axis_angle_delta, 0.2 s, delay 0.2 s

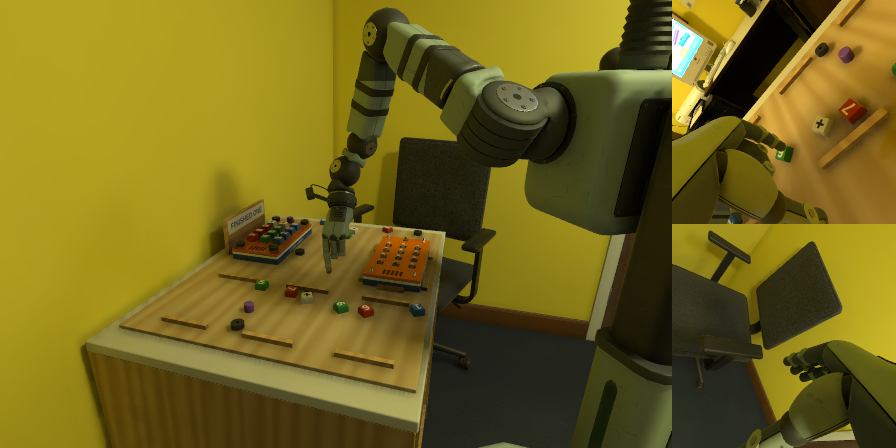R 460 -249 245, 0 0 -100, 100 -10 0, 81, tips 13 -10 103, 18 89 104, 3 90 105, -11 90 102. L 298 420 79, 0 -1 -100, 92 -40 0, 46, tips 12 1 105, 13 -79 105, 5 -37 62, -8 -34 55. Base. Camera -449 585 433, 92 -21 -33, -23 -97 0

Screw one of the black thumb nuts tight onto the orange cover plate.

right position: 0.0 0.1 0.0; rotation: -1.00 -0.01 -0.10 0.1
left position: -4.9 10.7 -1.0; rotation: 0.12 -0.14 0.98 4.3; thumb: 0.0 0.0 0.0; index: 0.0 0.0 0.0; middle: 0.0 0.0 0.0; ring: 0.0 0.0 0.0
base: 0.0 0.0 0.0
